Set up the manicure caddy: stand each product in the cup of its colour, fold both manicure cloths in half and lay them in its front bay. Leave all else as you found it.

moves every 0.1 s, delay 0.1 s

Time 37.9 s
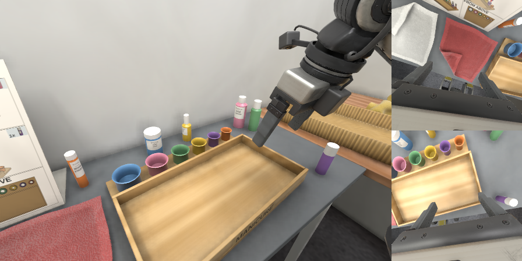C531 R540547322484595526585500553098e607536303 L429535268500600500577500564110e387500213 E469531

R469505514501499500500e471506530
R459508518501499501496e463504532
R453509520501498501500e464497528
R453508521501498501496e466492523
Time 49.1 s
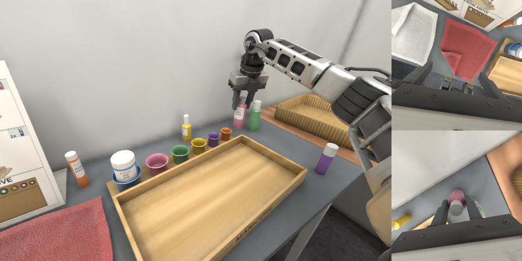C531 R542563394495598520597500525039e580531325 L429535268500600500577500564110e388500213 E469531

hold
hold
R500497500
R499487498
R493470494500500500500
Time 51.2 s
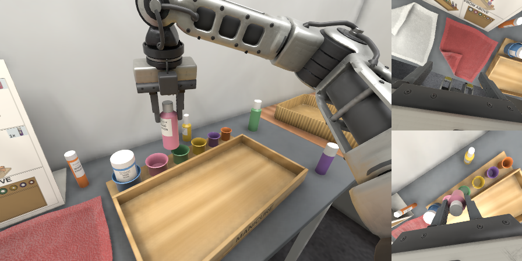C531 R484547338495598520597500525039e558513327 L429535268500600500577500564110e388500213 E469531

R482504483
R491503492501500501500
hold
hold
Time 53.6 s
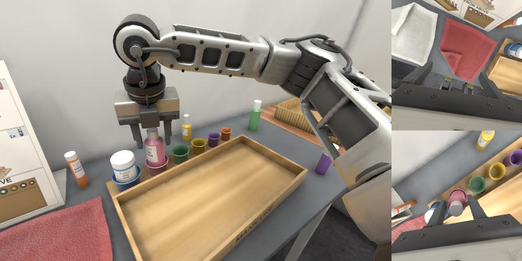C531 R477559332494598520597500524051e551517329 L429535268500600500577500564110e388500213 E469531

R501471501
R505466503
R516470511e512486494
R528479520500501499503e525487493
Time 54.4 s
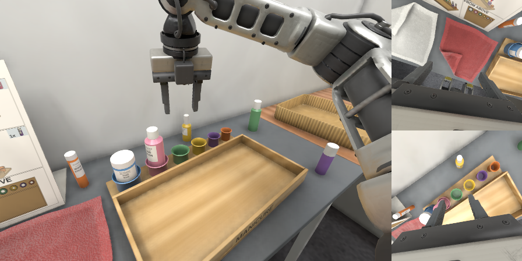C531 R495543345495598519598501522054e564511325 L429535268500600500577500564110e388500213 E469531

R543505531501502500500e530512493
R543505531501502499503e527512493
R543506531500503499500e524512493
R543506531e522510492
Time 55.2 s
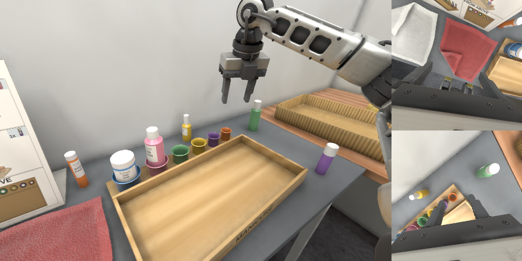C531 R532548372496598519599501516057e586520319 L429535268500600500577500564110e388500213 E469531

R541505530
R538504528501502500500
R529503521
R520502514
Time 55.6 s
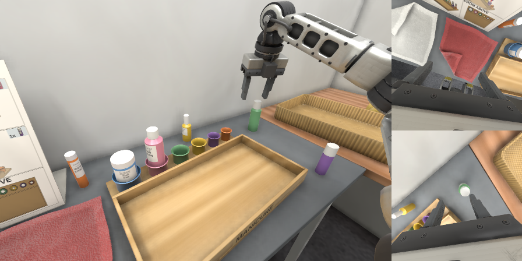C531 R550550384497598520599500512060e589523318 L429535268500600500577500564110e388500213 E469531

R509501507
hold
R500500500
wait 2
R499505502
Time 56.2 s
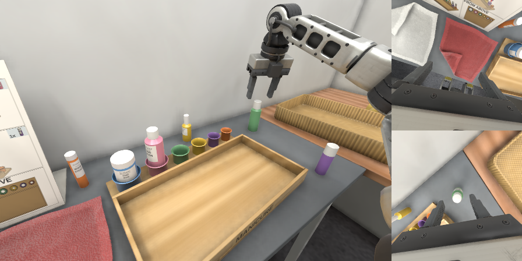C531 R553551387497598520599500512060e589523318 L429535268500600500577500564110e388500213 E469531

R499512504
R500519503
R500523501
R500524500
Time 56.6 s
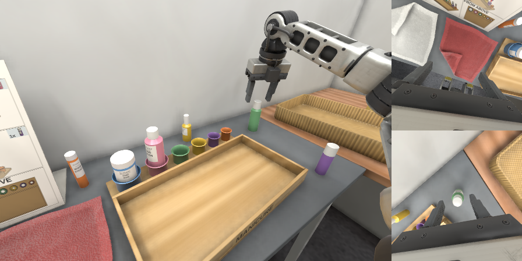C531 R553555388497598520599500512060e589525318 L429535268500600500577500564110e388500213 E469531

R500522500500500500486
R500517500
R500513500500500500473
R500508500
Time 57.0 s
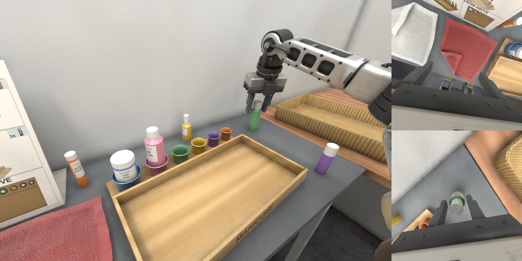C531 R553564388498598520599500512046e591528317 L429535268500600500577500564110e388500213 E469531

R500507500
hold
hold
hold
R499498499
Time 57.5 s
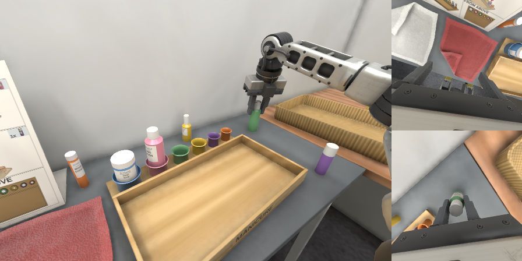C531 R553565388497598521599500512033e592528317 L429535268500600500577500564110e388500213 E469531

R497488497
R488474492e495488502
R479466485
R471470479
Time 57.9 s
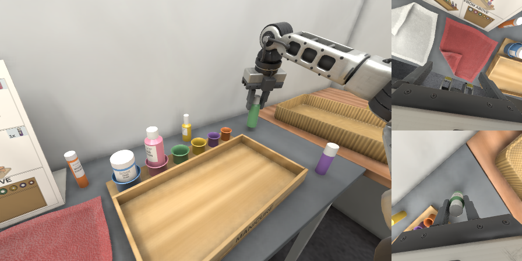C531 R550558385497598520599500512032e591526317 L429535268500600500577500564110e388500213 E469531

R465478474
R461485471
R459490470
R458495469
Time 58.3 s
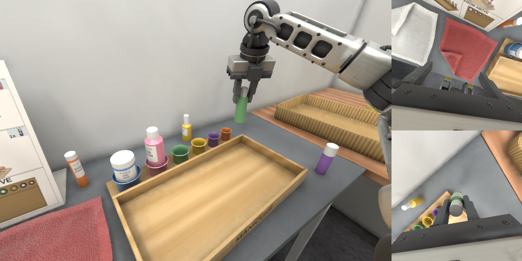C531 R534550374498598520599500512032e587522319 L429535268500600500577500564110e388500213 E469531

R457498468e487491505
R457499468
R457499469
R458501469500500500500
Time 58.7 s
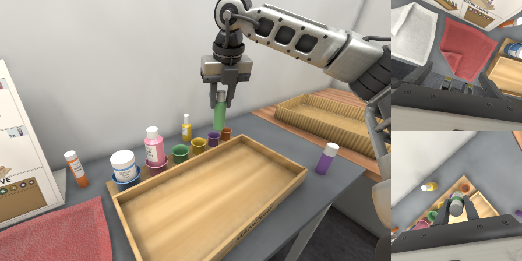C531 R516548360498598520599500512032e581518322 L429535268500600500577500564110e388500213 E469531

R459501469
R460501470
R463501473500500501500
R471502479e479492503
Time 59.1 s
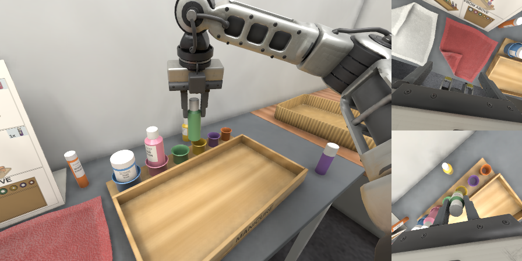C531 R498549347498598521599500512032e570515325 L429535268500600500577500564110e388500213 E469531

R480503485
R490502493
R497501498500500500500
hold
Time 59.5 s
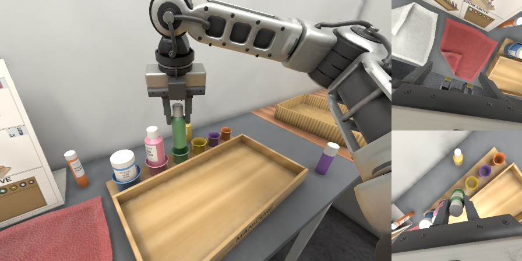C531 R491550342497598521599500512032e562513326 L429535268500600500577500564110e388500213 E469531

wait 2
R500507500
R500514500
R500519500
R500519500
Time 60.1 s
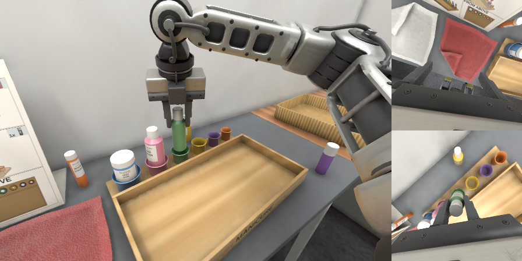C531 R491553342497598521599500512032e563514327 L429535268500600500577500564110e388500213 E469531

R501516500
R500512500
R500507500
hold
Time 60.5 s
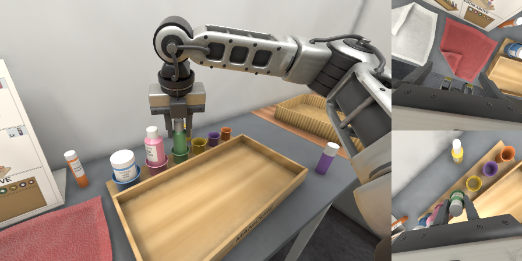C531 R491560342497598521599500512032e564517328 L429535268500600500577500564110e388500213 E469531

hold
R500500500500500500512
hold
hold
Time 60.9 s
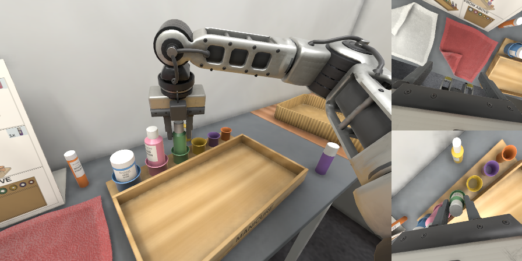C531 R491560342497598521599500512045e564517328 L429535268500600500577500564110e388500213 E469531

hold
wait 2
R500492500
R500483501
R501475507501499500500
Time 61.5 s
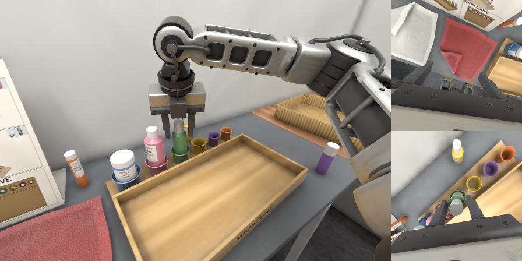C531 R491558342497598521599500512044e564517328 L429535268500600500577500564110e388500213 E469531

R502475516502498500500
R503487531504496501500
R504502544506494501497
R505511549507494501500e505507501
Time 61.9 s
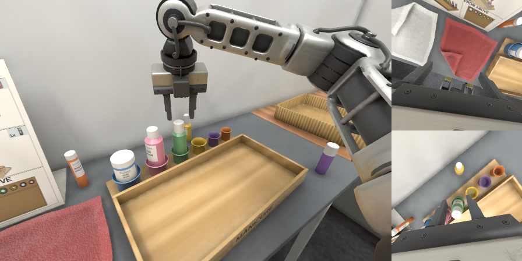C531 R492551352495597525599500516044e563514327 L429535268500600500577500564110e388500213 E469531

R504511545507494501500e504506501
R504508535506495501500
R503505524504497501500
R501503512
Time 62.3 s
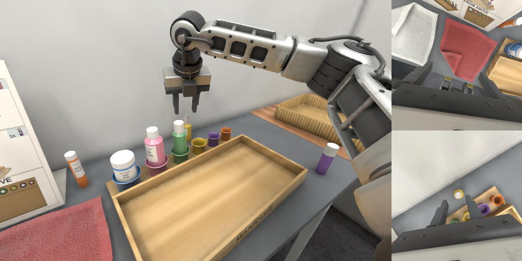C531 R494555369492594532597500524041e565518327 L429535268500600500577500564110e388500213 E469531

hold
hold
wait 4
R500499499
hold
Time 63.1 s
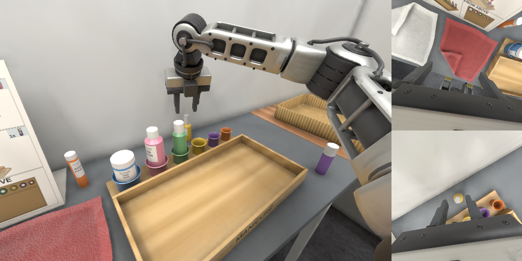C531 R494555371492594533597500525041e565518328 L429535268500600500577500564110e388500213 E469531

hold
hold
R500506502
R500511503500500500497
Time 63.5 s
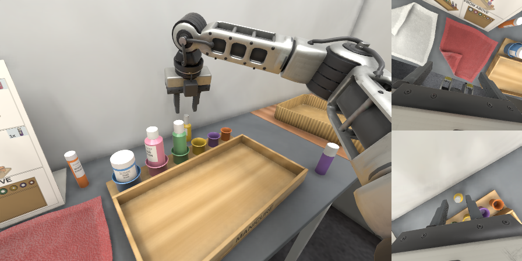C531 R494555371492594533597500524041e565518328 L429535268500600500577500564110e388500213 E469531

R500516502
R499518501500500500489
R499517501
R500512500500500500485
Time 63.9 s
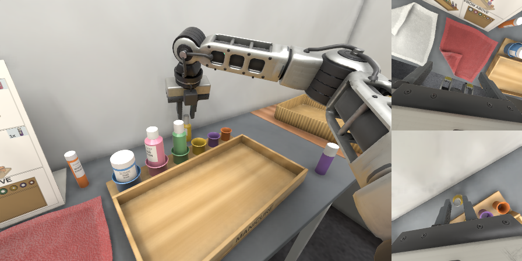C531 R494562372492594533597500524027e565521328 L429535268500600500577500564110e388500213 E469531

R500507500
R500506500
hold
R500506500499500500496
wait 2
R500499499
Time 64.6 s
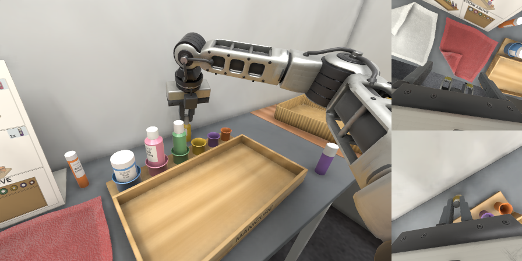C531 R494564372491594534597500524015e565522329 L429535268500600500577500564110e388500213 E469531

R500490499
R502475496
R504464491
R508464482
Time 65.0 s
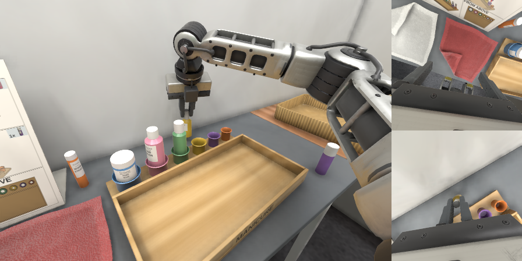C531 R494557370491594533597500524015e565520328 L429535268500600500577500564110e388500213 E469531

R513471473
R517484466501500500500
R517496464e523497491
R513503471
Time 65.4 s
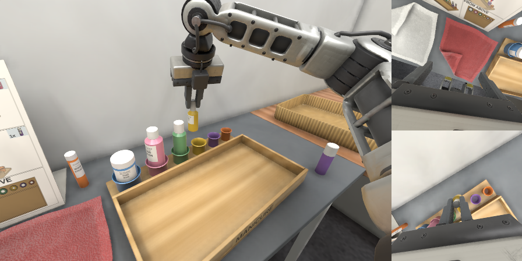C531 R500547358491594534597500525015e571516325 L429535268500600500577500564110e388500213 E469531

R508504481
R504503491
hold
hold
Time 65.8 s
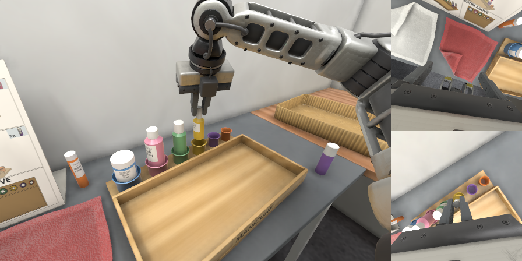C531 R503548351491594534597500525015e577516323 L429535268500600500577500564110e388500213 E469531

hold
hold
R500507500
R500515500
R501519500
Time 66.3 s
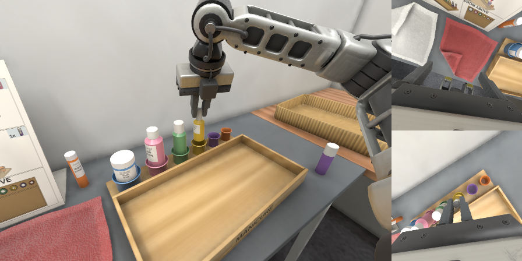C531 R503550351491594534597500525015e577517323 L429535268500600500577500564110e388500213 E469531

R500519500
R500516500
R500512500
R500507499
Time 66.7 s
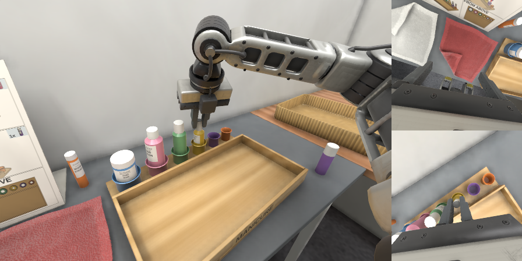C531 R503558351491594534597500525015e578520323 L429535268500600500577500564110e388500213 E469531

hold
hold
hold
R500500500500500500512
hold
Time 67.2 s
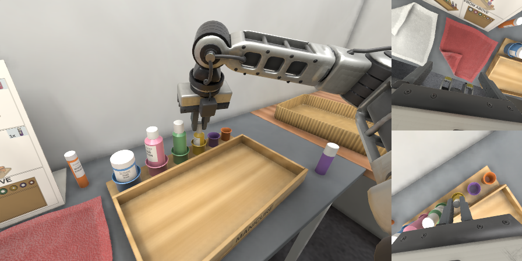C531 R503559351491594534597500525015e578521323 L429535268500600500577500564110e388500213 E469531

hold
hold
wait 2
R500492500
R501483500
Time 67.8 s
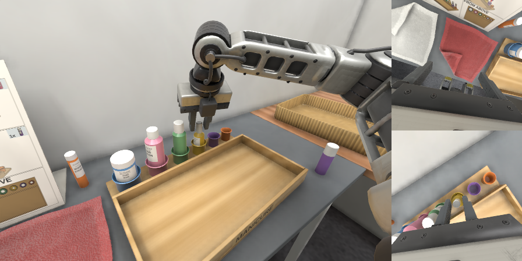C531 R503559351491594534597500524027e578521323 L429535268500600500577500564110e388500213 E469531

R506475499
R513473497500501500504
R528482494
R542495490500502500507
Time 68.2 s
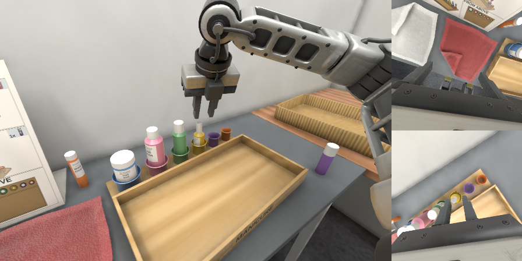C531 R507549350491594534597500524031e580518322 L429535268500600500577500564110e388500213 E469531

R549503489499503500500
R550504488499502500503
R549504488500502499500
R549504488500503499503
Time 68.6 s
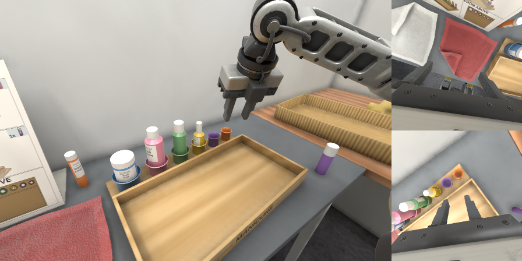C531 R528549345492594534598501521037e596524313 L429535268500600500577500564110e388500213 E469531

R549504489
R549504489499502500503
R549504488500503500500
R549504488500503499504e520526464
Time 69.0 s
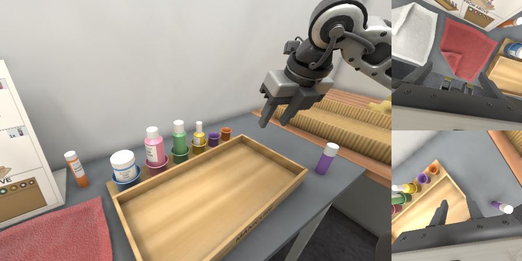C531 R549551340493594534598501517043e610533299 L429535268500600500577500564110e388500213 E469531

R549504489
R548504489499502500500e514522463
R546504489499503500500e513513460
R542505490500503499503e511504459
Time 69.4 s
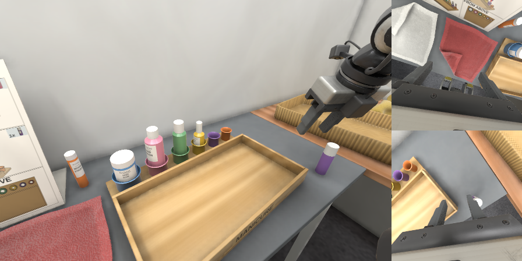C531 R570553335494594534599501514047e617544283 L429535268500600500577500564110e388500213 E469531

R530508493500502499500e508499465
R517510497e505495474
R506508499
hold
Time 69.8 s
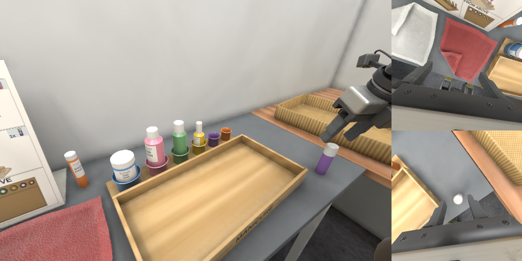C531 R582556333496594534599500512050e621545267 L429535268500600500577500564110e388500213 E469531

R500500500
hold
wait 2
R500506502e501496495
R500513503e502493489
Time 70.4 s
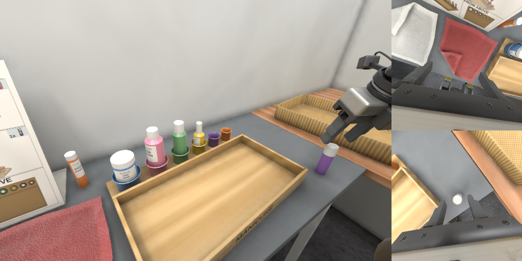C531 R582556332496594534599500512050e621544266 L429535268500600500577500564110e388500213 E469531

R500518502
R500521501500500500485
R500519501
R500514500500500500475
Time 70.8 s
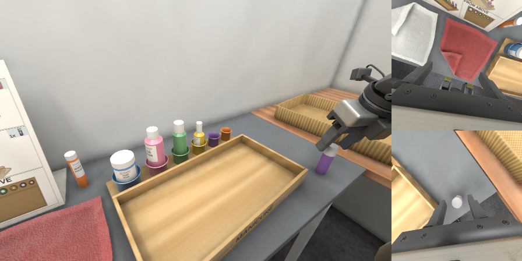C531 R582564333496594534599500512045e622543262 L429535268500600500577500564110e388500213 E469531

R500508500
R500507500
hold
hold
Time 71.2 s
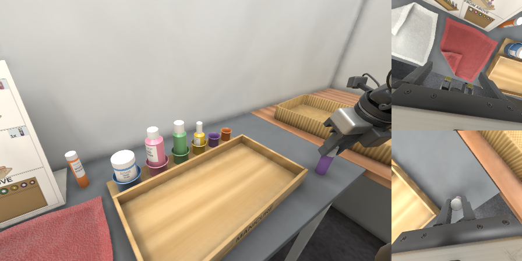C531 R582566334496594535599500512023e622543260 L429535268500600500577500564110e388500213 E469531

hold
R499499500
R497489501
R489476504
R480469507e496493536
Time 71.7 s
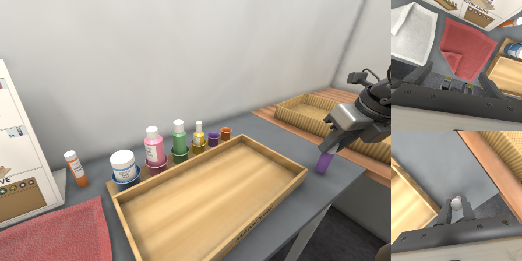C531 R581563334496594534599500512023e622542262 L429535268500600500577500564110e388500213 E469531

R470471512
R463477515
R457485516
R455490518501500500500
